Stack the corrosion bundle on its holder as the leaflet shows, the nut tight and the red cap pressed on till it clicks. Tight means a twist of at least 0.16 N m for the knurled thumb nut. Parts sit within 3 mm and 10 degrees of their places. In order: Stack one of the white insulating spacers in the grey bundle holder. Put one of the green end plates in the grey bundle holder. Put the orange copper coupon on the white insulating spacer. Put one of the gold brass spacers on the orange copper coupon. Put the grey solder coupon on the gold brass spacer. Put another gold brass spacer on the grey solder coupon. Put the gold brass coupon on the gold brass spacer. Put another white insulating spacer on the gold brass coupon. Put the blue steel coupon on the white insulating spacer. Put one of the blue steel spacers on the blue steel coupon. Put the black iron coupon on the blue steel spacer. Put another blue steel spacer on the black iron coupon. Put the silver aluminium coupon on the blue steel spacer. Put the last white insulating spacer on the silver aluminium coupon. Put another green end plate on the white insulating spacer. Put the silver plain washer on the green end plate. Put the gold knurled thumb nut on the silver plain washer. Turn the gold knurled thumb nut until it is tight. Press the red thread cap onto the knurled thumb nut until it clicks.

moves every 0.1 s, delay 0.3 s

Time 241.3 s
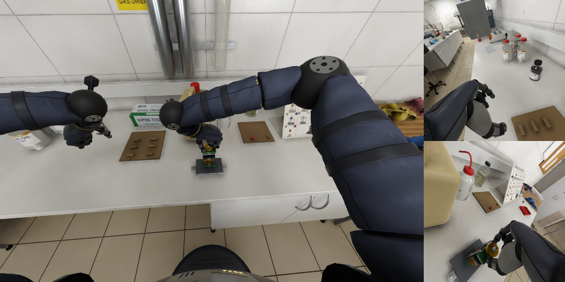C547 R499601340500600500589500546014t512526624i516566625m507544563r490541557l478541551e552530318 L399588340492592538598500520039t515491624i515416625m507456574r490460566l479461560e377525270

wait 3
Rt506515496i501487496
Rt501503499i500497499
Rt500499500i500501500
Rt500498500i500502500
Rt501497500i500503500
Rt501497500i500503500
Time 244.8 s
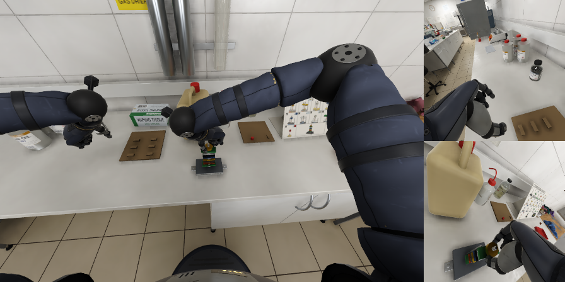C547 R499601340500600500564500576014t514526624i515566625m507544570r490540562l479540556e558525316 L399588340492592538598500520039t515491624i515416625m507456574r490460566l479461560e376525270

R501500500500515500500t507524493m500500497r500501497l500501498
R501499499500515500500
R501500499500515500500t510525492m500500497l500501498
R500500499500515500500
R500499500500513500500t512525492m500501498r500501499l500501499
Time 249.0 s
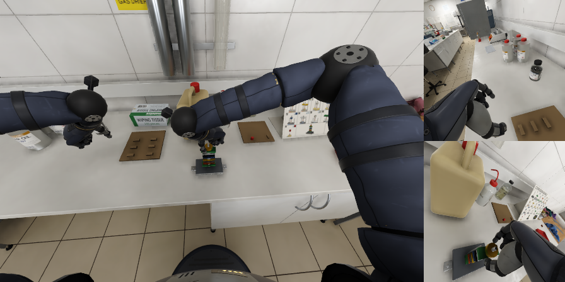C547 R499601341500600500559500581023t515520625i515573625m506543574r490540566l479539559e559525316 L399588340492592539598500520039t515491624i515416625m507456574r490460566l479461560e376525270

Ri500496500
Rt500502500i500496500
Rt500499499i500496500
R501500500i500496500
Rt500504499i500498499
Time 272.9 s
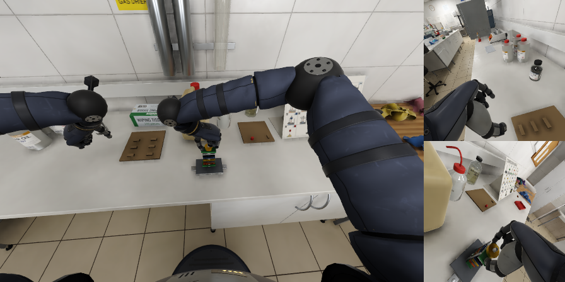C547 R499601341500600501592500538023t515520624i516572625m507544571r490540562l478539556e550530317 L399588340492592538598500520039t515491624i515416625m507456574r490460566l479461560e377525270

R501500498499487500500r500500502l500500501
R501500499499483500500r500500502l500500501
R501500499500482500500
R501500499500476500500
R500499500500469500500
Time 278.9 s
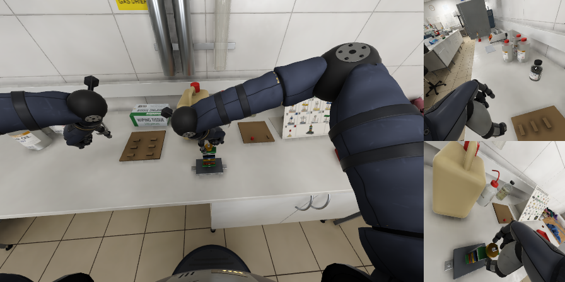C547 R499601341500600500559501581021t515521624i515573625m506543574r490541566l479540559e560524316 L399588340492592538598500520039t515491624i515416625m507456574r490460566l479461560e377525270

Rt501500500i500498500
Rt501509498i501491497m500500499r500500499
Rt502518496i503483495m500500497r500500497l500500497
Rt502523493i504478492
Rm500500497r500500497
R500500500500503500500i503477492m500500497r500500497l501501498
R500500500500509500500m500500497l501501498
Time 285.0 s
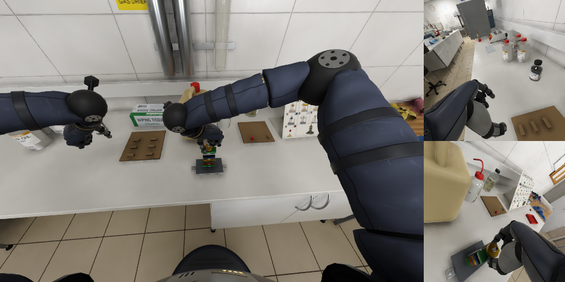C547 R499601341500600500580500560013t510526624i516565626m506543566r490541559l479539553e554527317 L399588340492592538598500520039t515491624i515416625m507456574r490460566l479461560e377525270

R500499499500510500500t514524493l500501499
hold
Rt513524493i503479493r499501499
hold
R500500500500500500500
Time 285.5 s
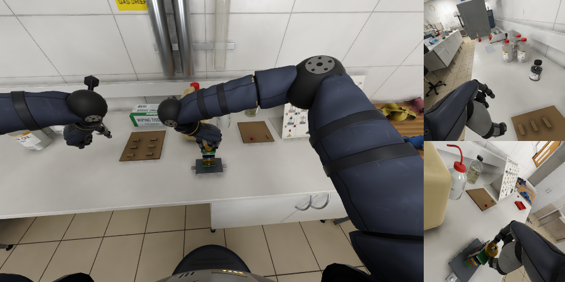C547 R499601340500600500592500539013t509527624i515565625m506545563r490542557l478541551e550529318 L399588340492592539598500520039t515491624i515416625m507456574r490460566l479461560e376525271

Rt514524493
hold
hold
Rt512523493i503480493
Rt506511498i501490498
Rt500499500i500501500
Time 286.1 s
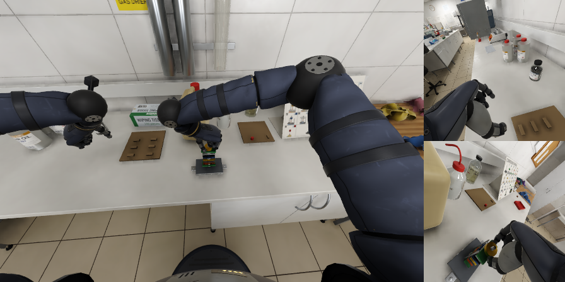C547 R500601340501600500592499539013t511527624i515566625m506545563r489543556l478541551e550529317 L399588340492592539598500520039t515491624i515416625m507456574r490460566l479461560e376525270

Rt500498500i500502500
Rt501497500i500502500
Rt501497500i500503500
Rt502494500i500506500m500499503r500499502l500499501
Rt503496500i500505500m500499507r500499504l500499503
R500500500t503498500m500498507r501497505l501498506
Rm500500506r500499506
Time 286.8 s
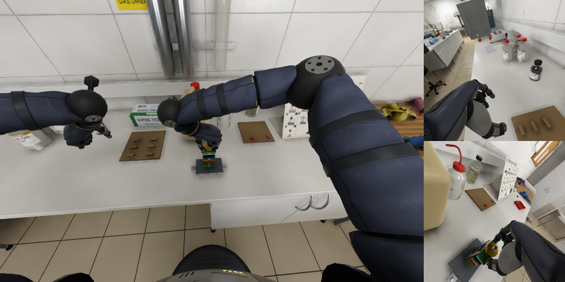C547 R500601340500600500592500538019t511523624i515569626m506545563r489543556l478541551e550529317 L399588340492592538598500520039t515491624i515416625m507456574r490460566l479461560e377525270

Rm500500505
Rt501501500m500500502r500501503l500500502
Rm500500502r500500502
Rr500500502l500500502
hold
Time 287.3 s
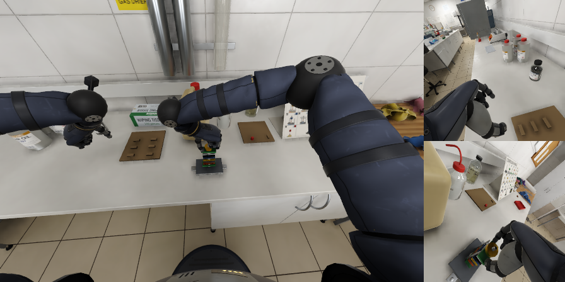C547 R499601340500600500592500538024t514520624i515574626m506543573r490541563l479539557e550529317 L399588340492592538598500520039t515491624i515416625m507456574r490460566l479461560e377525270

Ri500499500m500501501
hold
hold
hold
hold
R502495495500501501500e501490497
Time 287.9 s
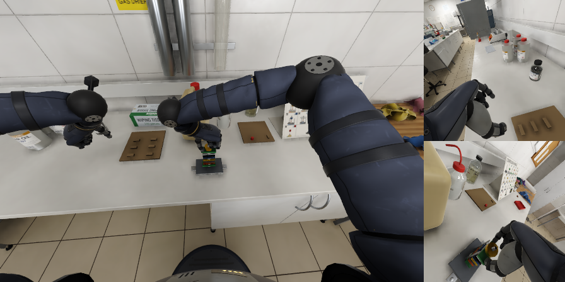C547 R499601340500600500592500538023t515520624i515574626m506543574r490541566l478539559e550529317 L399588340492592538598500520039t515491624i515416625m507456574r490460566l479461560e377525270

R505491491t500504500i500495500e503480494
R512488489500501500500t500505500i500494500
R519488491501502500500
R528493502501503500500t500503500i500495499
R536500514502503500500t501509498i501490497m500500498r500500498l501500499
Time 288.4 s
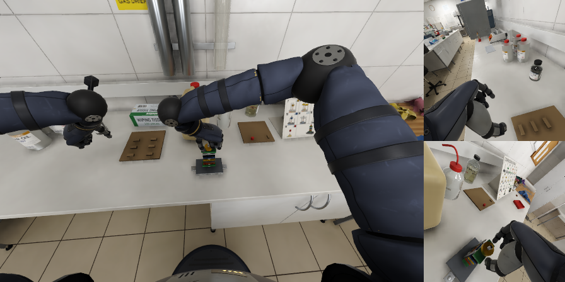C547 R501599338500600500593500537020t515522624i515571626m506544574r490541566l478539559e551525316 L399588340492592538598500520039t515491624i515416625m507456574r490460566l479461560e377525270

R539506524502504501500t500501500i499500500m500500501r500499500l501500500
R539510530503506501500i500503501m500500501
R539514532504507500500r500500501l500500501
R538516531504507500500
R537518531504507501500
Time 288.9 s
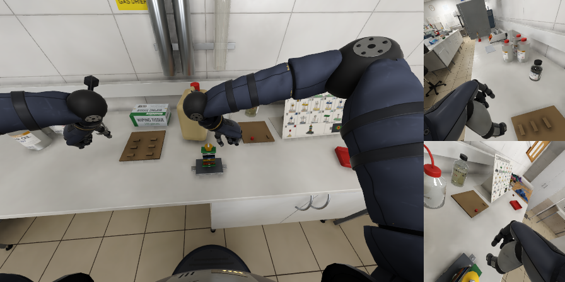C547 R518598344498600503595500531010t515529624i515564625m506543574r490540565l479539559e565522315 L399588340492592538598500520039t515491624i515416625m507456574r490460566l479461560e376525270

R537520531504507501500
R536522530504507501500
R535524529504507501500
R534526528504506500500
R532527527504505500500
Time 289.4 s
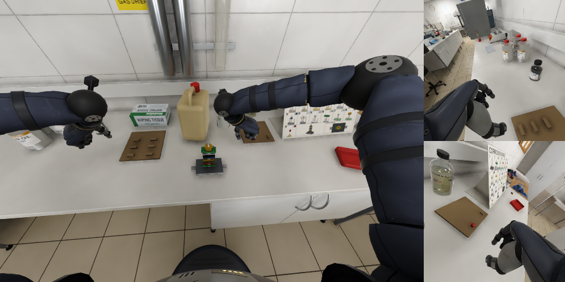C547 R539608361498599510598500518014t515526624i516567625m506544575r490540566l479539560e577528315 L399588340492592539598500520039t515491624i515416625m507456574r490460566l479461560e376525270

R526526524503504500500
R520524520502503500500
R511519514
R504513508
R501506503501500500500
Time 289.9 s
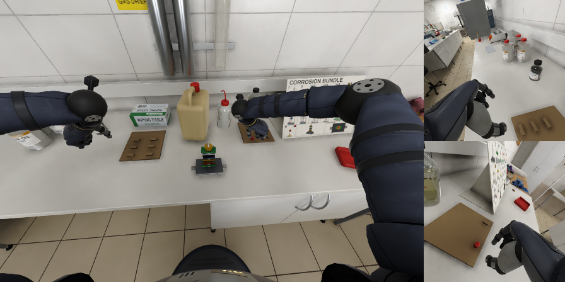C547 R555622376499599516600500508014t515526624i516567625m506544575r490540566l479539560e582539316 L399588340492592539598500520039t515491624i515416625m507456574r490460566l479461560e376525270

hold
R500500500
hold
hold
hold
hold
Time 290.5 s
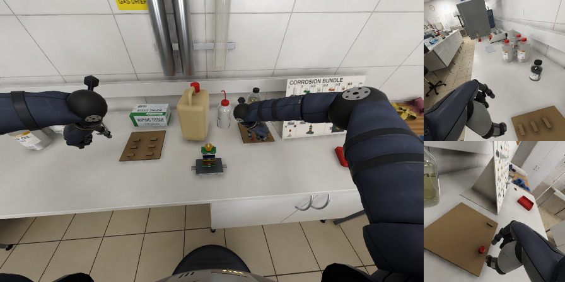C547 R557627379499599517600500508014t515526624i516567625m506544575r490540566l479539560e581543317 L399588340492592539598500520039t515491624i515416625m507456574r490460566l479461560e376525270

R500503504
R499506508
R499508509
R499508508
R500508506
R500508503
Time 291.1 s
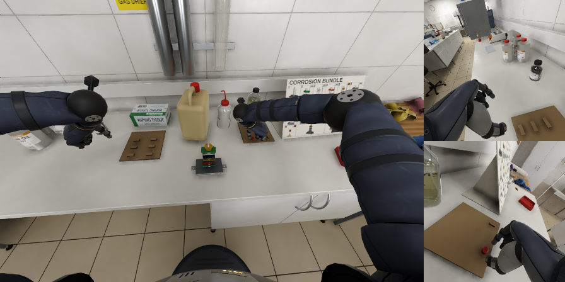C547 R557629382499599517600500508014t515526624i516567625m506544575r490540566l479539560e580545318 L399588340492592538598500520039t515491624i515416625m507456574r490460566l479461560e376525270

R500506501
R500504500
R500502500
R500501500
Rt501504500i500496500
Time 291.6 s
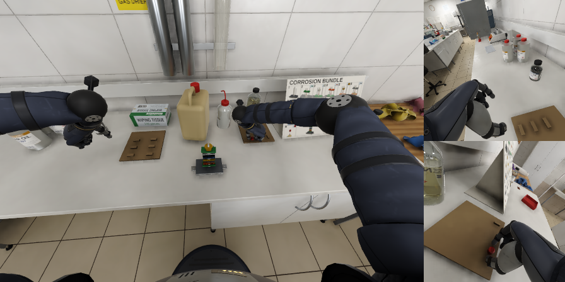C547 R557633384499599517600500508014t515526624i516567625m506544575r490540566l479539560e577548319 L399588340492592538598500520039t515491624i515416625m507456574r490460566l479461560e376525270

Rt501505500i500495500
Rt500505500i500495500
Rt500505500i500495500
Rt500505500i500495500
Rt500506500i501494500
Rt500505500i500497500
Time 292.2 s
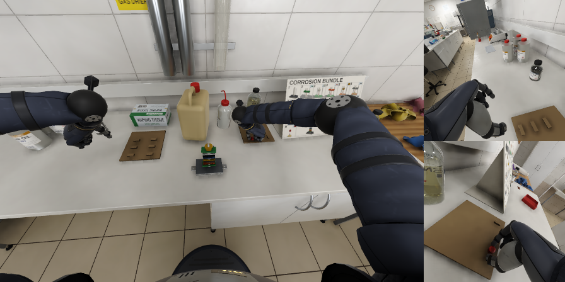C547 R557633384499599517600500508008t515530625i516562626m506544575r490540566l479539560e577549319 L399588340492592539598500520039t515491624i515416625m507456574r490460566l479461560e377525270

Rt500506498i501495498m500500499l500500499
Rt501511496i502491496m500500497r500500497l501500497
hold
Rt501512497i501491498m500500497r500500497l501501497
Rm500500497r500500497l501500497
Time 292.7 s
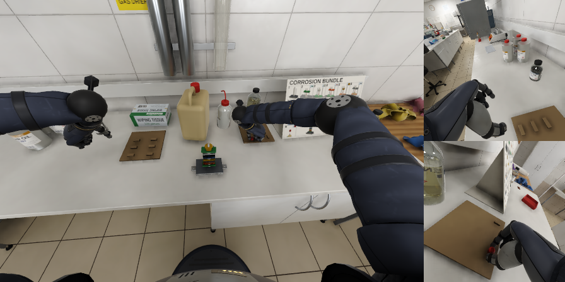C547 R557633384499598517600500508005t515531626i516558626m506544574r490540566l479539559e577549319 L399588340492592539598500520039t515491624i515416625m507456574r490460566l479461560e377525270

Ri501491497m500500497l500500498
Rm500500497r500500497l500500498
hold
R500500500m500500497r500501497l500501498
R500497500
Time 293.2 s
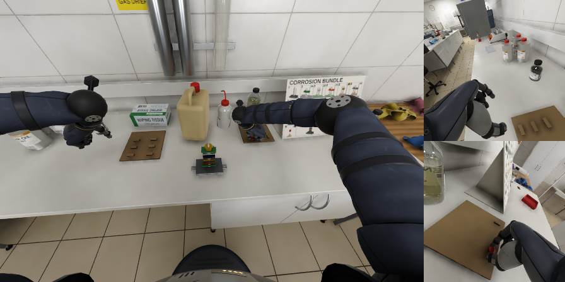C547 R557633384499599517600500508004t515532625i516558626m506544569r490540561l479539555e577549319 L399588340492592539598500520039t515491624i515416625m507456574r490460566l479461560e377525270

R500491499m500500497r500501498l500501498e501491499
R496481496e502483498
R490473492t501507498i501493498m500501498r500501499l500501499
R481467485t500505499i500495499m500501500r500501501l500500501
R474465478m500500502r500500502l500500502
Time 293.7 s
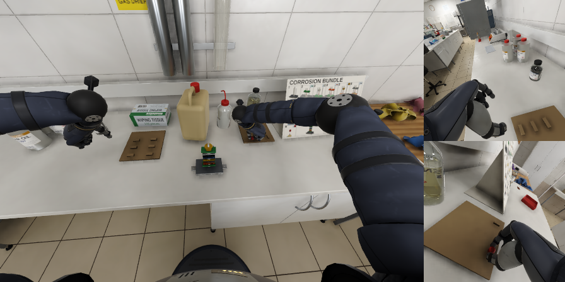C547 R557631383499599517600500508003t515532625i516558626m506544565r490541558l479541552e577547318 L399588340492592538598500520039t515491624i515416625m507456574r490460566l479461560e376525270

R470465475m500499503
R468467473t501507498i501493498r500500502l501499502
R466468472t501508498i501492498r500500501
R465470471i502491497m500500499r499500500l501500500
R464472470t501509498i502490497r499501498l500501499
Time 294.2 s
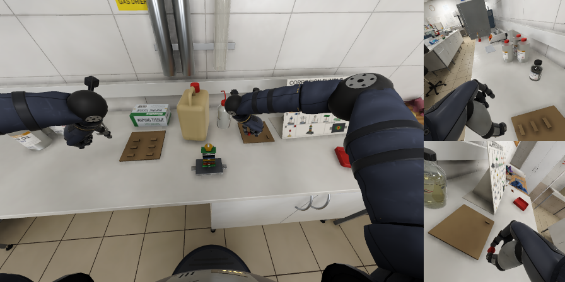C547 R546615375499598518600500508004t515532625i516559626m507544566r490542559l478541553e577535317 L399589340492592538598500520039t515491624i515416625m507456574r490460566l479461560e376525270

R464473470t501510497i502490496m500501498l500501498
R463476469m500501498r500501498
R462480468m500501498r500501498l500501498
R461485467m500500498
R461489467e468486495
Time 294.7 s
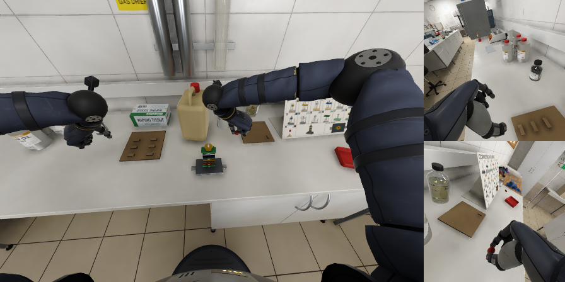C547 R525597357499598518600500508004t515532625i516558626m507544565r490542558l478541553e567524316 L399589340492592538598500520039t515491624i515416625m507456574r490460566l479461560e377525270

R465495470500501501500e466483492
R471500475
R479503482e482505501
R487504489e491514505
R494503496e497511504
